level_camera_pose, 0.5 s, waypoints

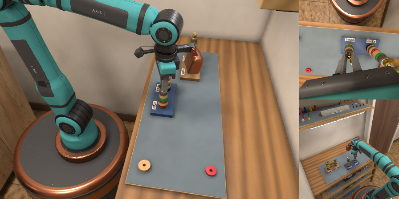R 51 578 649, 0 100 0, -15 0 99, 17. Camera 712, 0 71 71, 100 0 0
R513644412500600500485500599017

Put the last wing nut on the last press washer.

R513645412500600500485500599040
